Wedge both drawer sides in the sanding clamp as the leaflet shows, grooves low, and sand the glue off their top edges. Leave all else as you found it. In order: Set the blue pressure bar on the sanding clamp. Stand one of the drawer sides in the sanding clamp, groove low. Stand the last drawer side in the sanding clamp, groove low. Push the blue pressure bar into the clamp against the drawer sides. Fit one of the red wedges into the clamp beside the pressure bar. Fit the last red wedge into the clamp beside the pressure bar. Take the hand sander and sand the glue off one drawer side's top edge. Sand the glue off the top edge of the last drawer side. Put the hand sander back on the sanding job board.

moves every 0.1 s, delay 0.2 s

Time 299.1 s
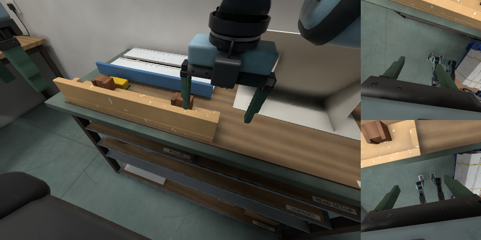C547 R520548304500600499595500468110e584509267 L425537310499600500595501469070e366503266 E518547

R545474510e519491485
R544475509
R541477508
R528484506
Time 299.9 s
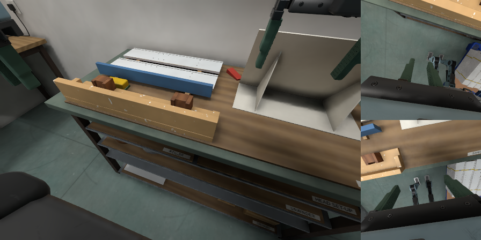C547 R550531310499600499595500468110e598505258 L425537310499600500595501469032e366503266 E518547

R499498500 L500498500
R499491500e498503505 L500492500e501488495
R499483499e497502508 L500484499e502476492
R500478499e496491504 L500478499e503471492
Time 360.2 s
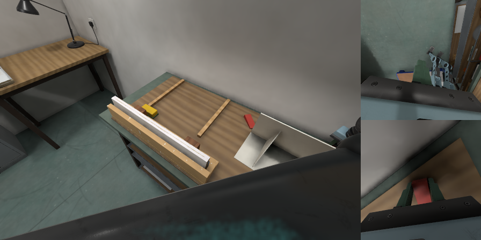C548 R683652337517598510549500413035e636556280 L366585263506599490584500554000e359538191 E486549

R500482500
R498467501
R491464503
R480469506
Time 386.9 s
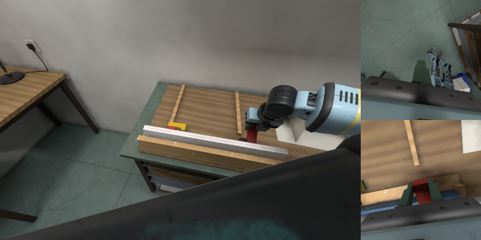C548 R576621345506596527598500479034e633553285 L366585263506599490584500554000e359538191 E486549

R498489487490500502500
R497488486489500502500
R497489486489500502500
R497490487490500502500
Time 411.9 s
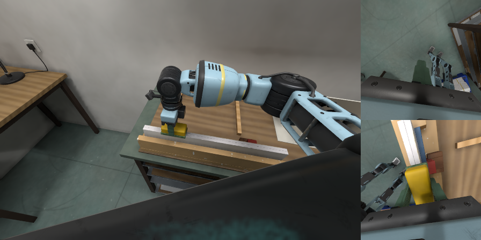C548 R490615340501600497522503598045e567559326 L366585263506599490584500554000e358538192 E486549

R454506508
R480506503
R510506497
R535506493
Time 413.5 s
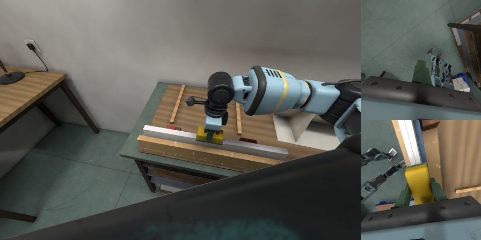C548 R530614331501600497521503598045e602557316 L366585263506599490584500554000e359538192 E486549

R554506487
R554506487
R553506487
R553506487
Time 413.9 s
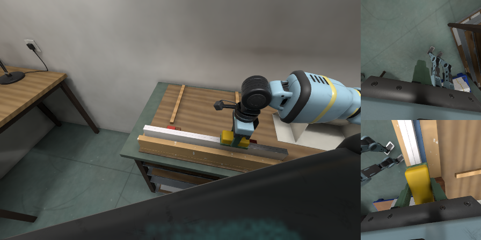C548 R553614326501600497521503598045e621554301 L366585263506599490584500554000e359538192 E486549

R553506487
R554507487
R551507488
R534506491
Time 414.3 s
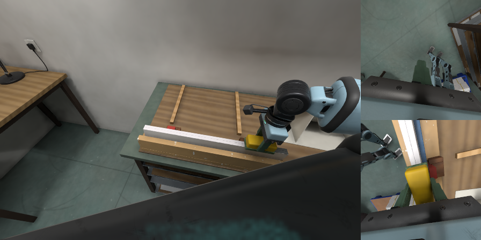C548 R575614321500600497521503598045e636549282 L366586263506599490584500554000e359538192 E486549

R512506496
R483507503
R460506508
R449506510
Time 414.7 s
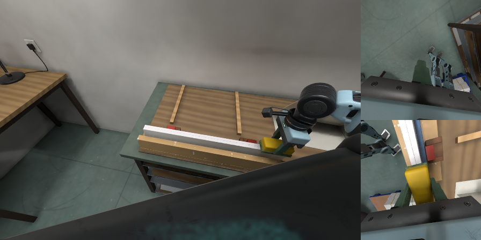C548 R585614319500600497521503598045e641544270 L366585263506599490584500554000e359538192 E486549

R447506510e474514548
R447506510499500500500
R448506510
R448506509
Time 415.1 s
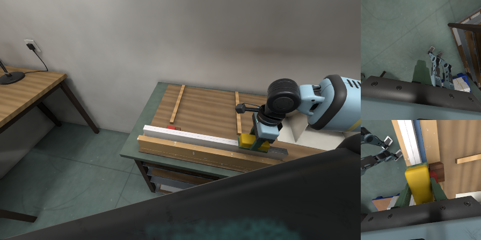C548 R563614324501600497521503598045e632550288 L366585263506599490584500554000e359538192 E486549

R448506510
R448506510
R448506510
R448506510
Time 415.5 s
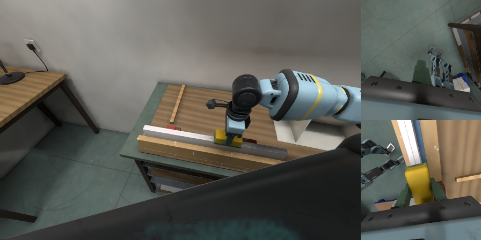C548 R541614329501600497521503598045e616555306 L366585263506599490584500554000e359538192 E486549

R448506510e452506525
R448506510e451504522
R448506510e450505518
R448506509e449505514
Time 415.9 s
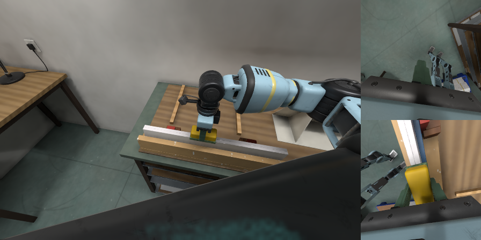C548 R518615334501600497521503598045e596559319 L366585263506599490584500554000e358538192 E486549

R448506509e449504510
R448506510e448503507
R448506510e447502504
R449506510499500500500e447502500
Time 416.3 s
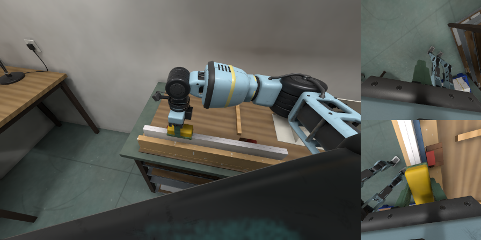C548 R496615338501600497521503598045e574559325 L366585263506599490584500554000e358538192 E486549

R449506510e447500496
R452504509
R459499508
R476487505502500500500
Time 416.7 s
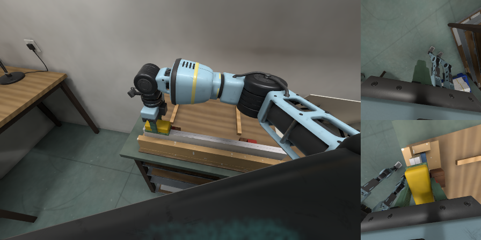C548 R474614343501600496521504598045e550559325 L366585263506599490584500554000e358538192 E486549

R492475501503500500500
R500480500502500500500
R500494499
hold
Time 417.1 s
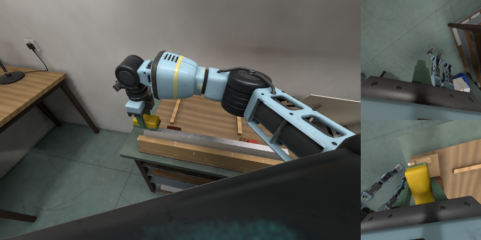C548 R465608345501600499521501598045e539555323 L366585263506599490584500554000e359538191 E486549

hold
R516504517501499499500
R533508532502499499500
R540516535501500499500
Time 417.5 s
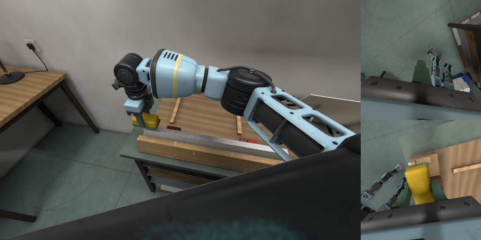C548 R466607345501600499521501598045e538554323 L366585263506599490584500554000e359538191 E486549

R538523531e525507503
R534527528500499500500e522508502
R530525526
R528525524
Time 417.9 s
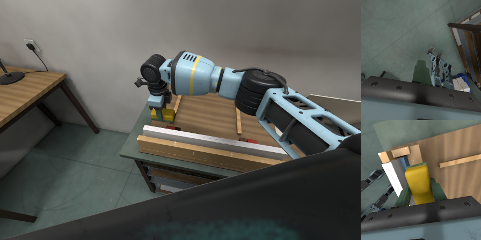C548 R483615360502600500521499598045e548556325 L366585263506599490584500554000e358538191 E486549

R525523523499500501500
R515514514
R504505504
hold
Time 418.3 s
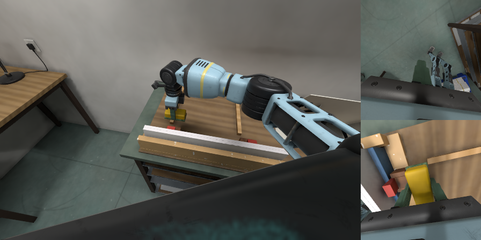C548 R494626370501600499520501598045e554561325 L366585263506599490584500554000e359538191 E486549

hold
hold
hold
R500512499
R500524498500500501500
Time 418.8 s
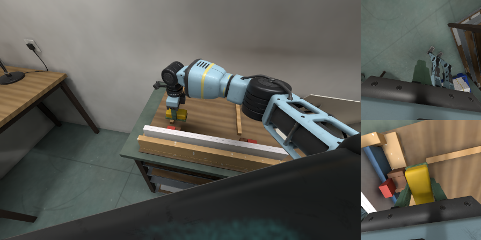C548 R494626370501600499520500598045e555561325 L366585263506599490584500554000e359538191 E486549

R500529498
R499526499501501501500
R499526499
R500525500
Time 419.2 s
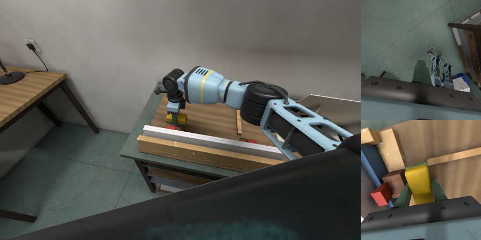C548 R495634370500600499520501598045e554566324 L366585263506599490584500554000e359538191 E486549

R500523500
R500521500
R500517500
R501512500
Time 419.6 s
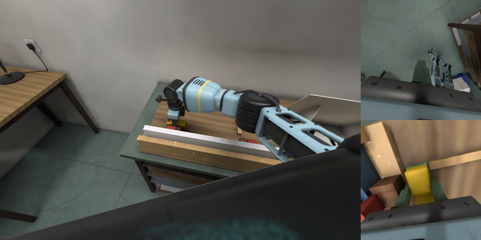C548 R494645370500600500521500598045e551571322 L366585263506599490584500554000e359538191 E486549

R500506500
hold
hold
R500501500500500501510 L500500500500500500540
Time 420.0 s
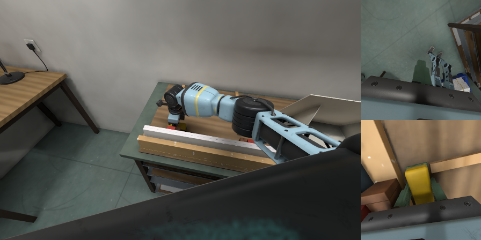C548 R494651370500600500521500598045e549574321 L366585263506599490584500554000e359538191 E486549

R500501500500500501508 L500500500500500500540
R500501500 L500500500500500500540
L500500500500500500533
hold
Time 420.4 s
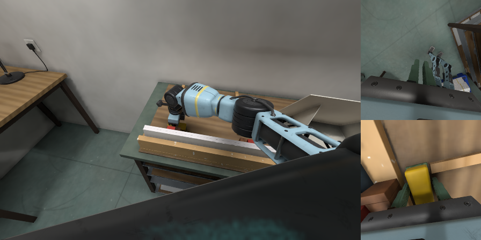C548 R494651370500600500520500598053e549574320 L366585262506599490584500554017e359538191 E486549

hold
R500497500
R500481500e506487505
R500463500e511479509
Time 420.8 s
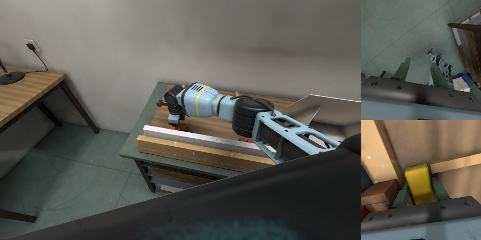C548 R494651370500600500520500598053e549574320 L366585263506599490584500554050e359538191 E486549

R501456500e513478509
R501458499
R503459498500506500500
R506461495499512500500
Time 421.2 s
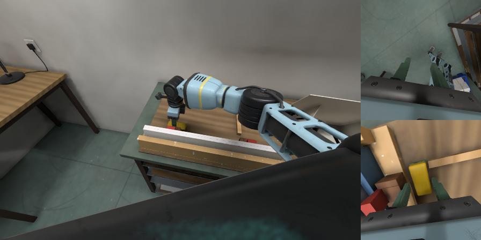C548 R494638370500600500520500598053e554567324 L366586263506599490584500554050e359538192 E486549

R511465490499521500500
R514468485499528500500
R517468480499531501500e530487501
R518467476499532501500
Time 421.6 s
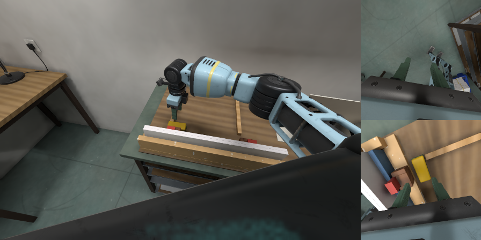C548 R497621367500600500538500592053e561560326 L366585263506599490584500554050e359538191 E486549

R518466473499532500500
R518467471499532500500
R517468470499532500500
R516471470499532500500e521488496
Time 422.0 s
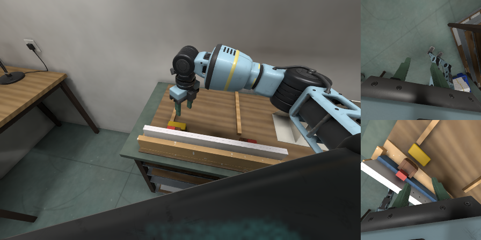C548 R504606357499600500577501564053e575555325 L366585263506599490584500554050e359538191 E486549

R514475470499532500500e518489496
R511479472499532500500e514491497
R508485474499532499500
R505490477499530499500
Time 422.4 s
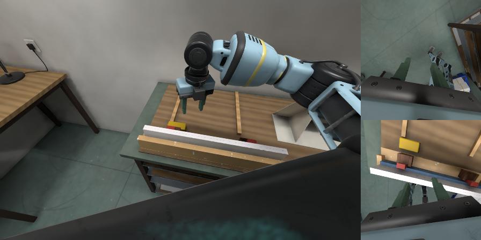C548 R511593344499600501598501520053e585550324 L366585263506599490584500554050e359538192 E486549

R502495487499518500500
R500499496499506500500
hold
R500500500
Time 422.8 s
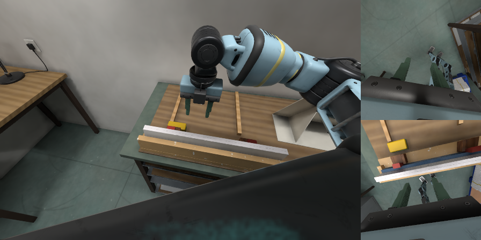C548 R514588335500600501598500480053e588548323 L366585263506599490584500554050e359538191 E486549

hold
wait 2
L500499500
hold
hold
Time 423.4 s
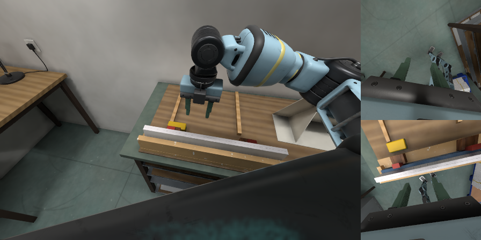C548 R514588335500600500598500479053e588548323 L366585263506599490584500554050e359538191 E486549

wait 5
R500499500
hold
hold
hold
hold
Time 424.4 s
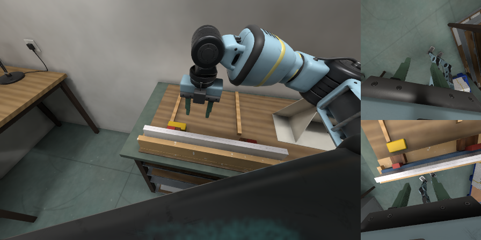C548 R514587335500600500598500479053e588548323 L366585263506599490584500554050e359538191 E486549

hold
hold
hold
hold
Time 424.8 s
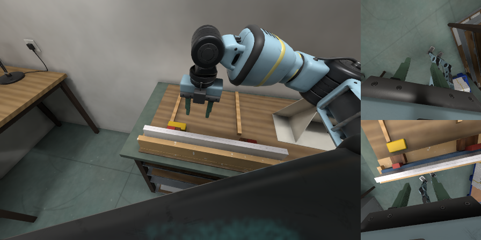C548 R514587335500600500598500479053e588548323 L366585263506599490584500554050e359538191 E486549

done
